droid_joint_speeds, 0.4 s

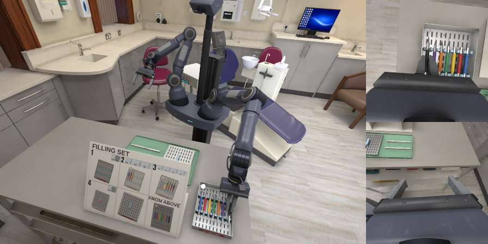R joints 39 -34 -7 141 42 43 75, 297 -302 234, 74 20 -64, 38 -91 15, 110. L joints 45 48 23 63 136 -40 11, 599 568 49, 40 18 -90, 41 -91 0, 9. Torso joints 537. Base. Camera 1024 601 758, -65 -47 -60, -61 79 5

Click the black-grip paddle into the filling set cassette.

[0.00, 0.00, 0.00, 0.00, 0.00, 0.00, 0.00, 0.00, -0.01, 0.00, 0.00, 0.01, 0.00, 0.00, 0.01, 1.00, 0.000, 0.000, 0.000, 0.000]
